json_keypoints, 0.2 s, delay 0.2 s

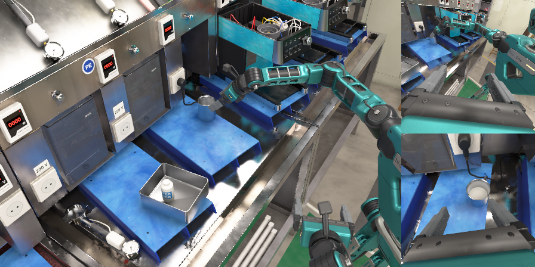R 491 -631 992, 55 -43 -72, -61 -79 0, 94. L 387 74 1165, -34 -88 -33, -93 36 -1, 94. Camera 731 574 1893, -10 -75 -66, -99 16 -4
{"right": {"points": [424.8, -579.8, 1078.1, 525.4, -585.8, 991.7, 456.3, -675.9, 992.1]}, "left": {"points": [428.2, 179.9, 1204.0, 334.0, 94.9, 1164.4, 440.1, 53.3, 1165.3]}}

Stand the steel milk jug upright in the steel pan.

{"right": {"points": [407.8, -606.2, 1078.2, 508.2, -614.4, 991.8, 436.9, -702.8, 992.0]}, "left": {"points": [428.1, 179.8, 1204.1, 334.0, 94.8, 1164.4, 440.1, 53.3, 1165.3]}}
